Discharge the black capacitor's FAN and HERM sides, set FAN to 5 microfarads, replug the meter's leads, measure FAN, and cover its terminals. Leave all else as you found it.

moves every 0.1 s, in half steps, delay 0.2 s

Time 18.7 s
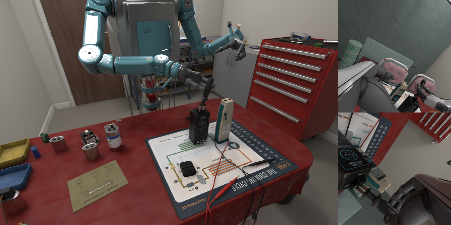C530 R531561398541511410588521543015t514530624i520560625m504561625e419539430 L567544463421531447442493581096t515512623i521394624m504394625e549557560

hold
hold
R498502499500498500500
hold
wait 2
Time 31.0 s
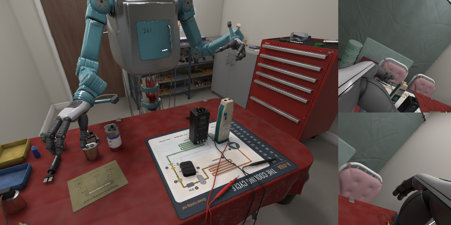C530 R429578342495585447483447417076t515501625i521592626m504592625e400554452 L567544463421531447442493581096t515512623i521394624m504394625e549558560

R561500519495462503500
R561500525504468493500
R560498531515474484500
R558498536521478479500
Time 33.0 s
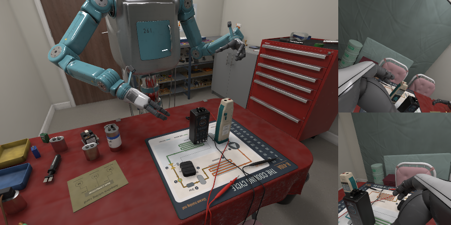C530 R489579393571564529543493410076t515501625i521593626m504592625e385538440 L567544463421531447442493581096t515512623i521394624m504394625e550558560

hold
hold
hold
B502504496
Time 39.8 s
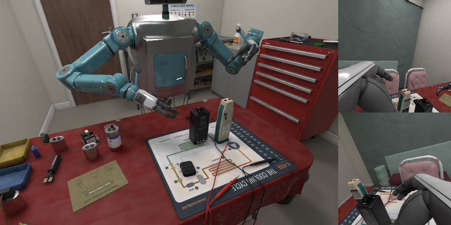C530 R497579396578553532538500408076t515501625i521593626m504592625e386560439 L571547439429560465478528593072t515512623i515395624m506456574e605576531

R500500500 L496552478467532421500e538442513
L507556483467532421500e535440517
L518558489469530422500e531438522
L528560496473528425500e526438525
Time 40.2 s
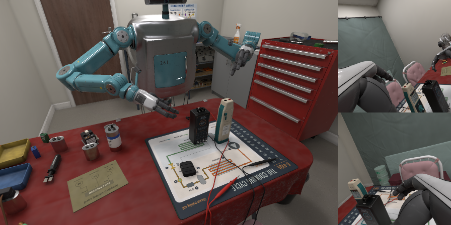C530 R497579396578553532538500408076t515501625i521593626m504592625e386560438 L570559433467585459528551582072t515512623i515395624m506456574e615561533

L537558501476528428500e522442525
L544552507479526433500e517446528
L547546510479522439500e512452529
L546540514483520447500e508458528
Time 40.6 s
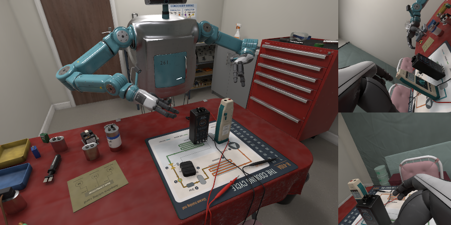C530 R497579396578553532538500408076t515501625i521593626m504592625e386560439 L578571432504583444569538561072t515512623i515395624m506456574e620549539

L542532515487516454500e505464525
L535524515490512464500e502470520
L528518513494510473500
L519512508495506482500
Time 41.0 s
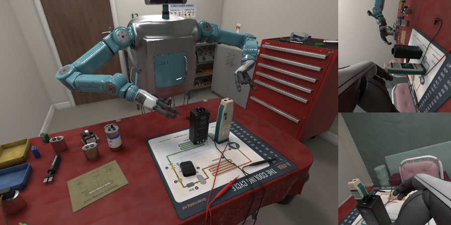C530 R497579396578553532538500408076t515501625i521593626m504592625e386560438 L588579434524570432587515547072t515512623i515395624m506456574e621541544

L509506505497504491500
hold
hold
hold
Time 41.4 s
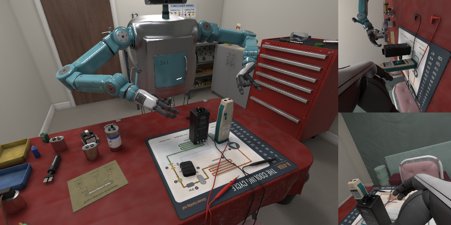C530 R497579396578553532538500408076t515501625i521593626m504592625e386560438 L592581435529564429590507543072t515512623i515395624m506456574e621539546

hold
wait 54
R533522495t500503500i500497500m500496500 L455512489500502494500
R566544489500498500500t500504500 L411522477500502487500e489580453
R579552486i500497500 L396524471496500486500
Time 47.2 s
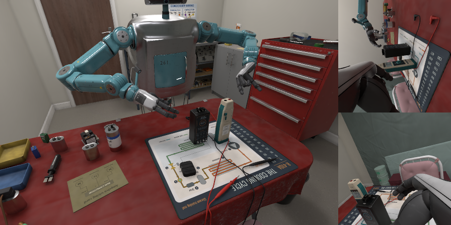C530 R499580396578553532538500408075t515501625i521592626m504592625e389562438 L588582435529564429591505542072t515512623i515395624m506456574e621542544

R574548491500498500500i500499500 L398522471496500486500
R563542498t500508500i500495500m500497500 L397520473496502484500
R552536501t500500499i500501500m500499500 L395522473496502484500
R542528506t500507500i500496500m500497500 L395524473496502486500
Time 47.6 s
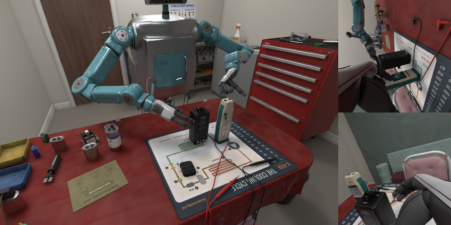C530 R515591394578553534540500408067t515506625i521589626m504588625e404575435 L566587429535559427591496541072t515512623i515395624m506456574e614564529

R534524510t500497500i500501500m500501500 L395524474496502486500
R530522511 L395524474496504486500
R528520513m500502500 L403522475496504486500
R518512510 L440512484498502491500
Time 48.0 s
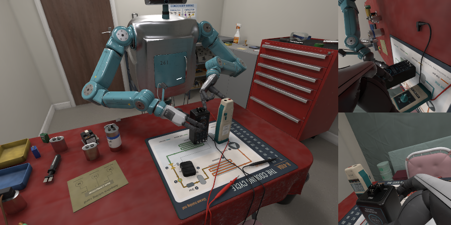C530 R523596396578553534540500408065t515507625i521587626m504587625e412580435 L544592423540552425591488540072t515512623i515395624m506456574e598580513

L478504496
hold
hold
hold
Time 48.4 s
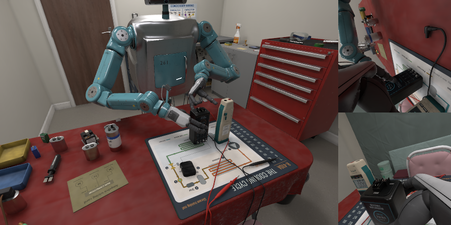C530 R526598397578553534540500408067t515506625i521588626m504588625e414581436 L536593421542550424591485540072t515512623i515395624m506456574e591584508

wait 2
Rt500502500i500499500m500497500
Rt500504500i500497500m500495500
Rm500495500
Rt500504500i500497500m500495500
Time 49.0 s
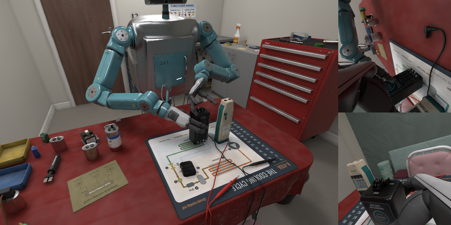C530 R526598397578553534540500408064t515507625i521587626m504586625e414581436 L536593421541550424591485539072t515512623i515395624m506456574e591584508

Rt500504500i500497500m500495500
Rt500504500i500497500m500495500
Rt500504500i500496500m500495500
Rt500504500i500496500m500495500
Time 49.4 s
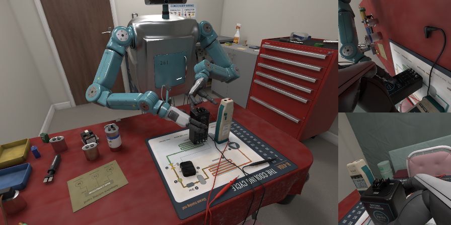C530 R526598397578553534540500408055t515512625i521583626m504580625e414581436 L536593421541550424591485539072t515512623i515395624m506456574e591584508

Rt500504500i500496500m500495500
Rt500499500i500495500m500501500
Ri500495500m500501500
Ri500494500
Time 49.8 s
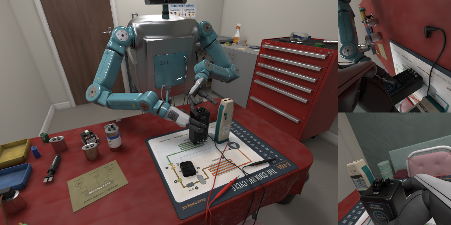C530 R526598397578553534540500408050t515513625i521578626m504578626e414581436 L536593421541550424591485539072t515512623i515395624m506456574e591584508

R500500500t500510499i500494499m500496499
Rt501520497i500488497m500492498
Rt502528494i500483496m500490497
Rm500491498
Rt502527494i500482496m500490498
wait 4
R500490500 L504514493
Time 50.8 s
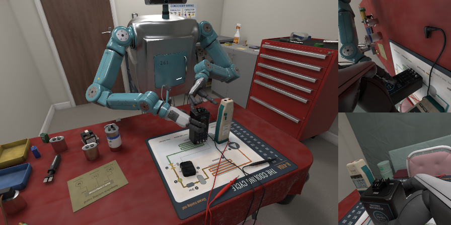C530 R526598397578553534540500408046t515515624i521576625m504576625e414581436 L536593421541550424591485539072t515512623i515395624m506456574e591584508

R500480500 L508526486
R501472498 L509532484
R500472500 L509530484
R498470499 L509530484
